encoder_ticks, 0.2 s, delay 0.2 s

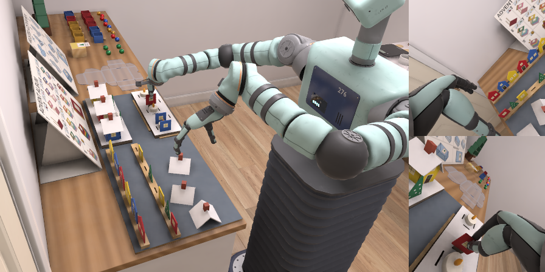R joints 25 64 -19 85 72 -129 150, 429 -584 81, -1 -9 -100, -14 -99 9, 0, tips 12 33 104, 14 44 106, 6 37 54. L joints 96 36 -70 100 97 -108 118, 497 -4 283, 0 0 -100, -100 0 0, 81, tips 13 10 103, 18 -89 104, 3 -90 105. Torso joints 318. Base. Camera 813 634 849, -37 -70 -60, -91 41 8
2327,2772,1830,3012,2864,583,3758,0,12,33,104,14,44,106,6,37,54,3146,2463,1248,3191,3149,821,3395,81,13,10,103,18,-89,104,3,-90,105,318,0,0,2048

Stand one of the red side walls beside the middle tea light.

2324,2765,1823,3003,2846,604,3751,0,13,42,102,15,36,103,6,37,54,3146,2463,1248,3191,3149,821,3395,81,13,10,103,18,-89,104,3,-90,105,318,0,0,2048
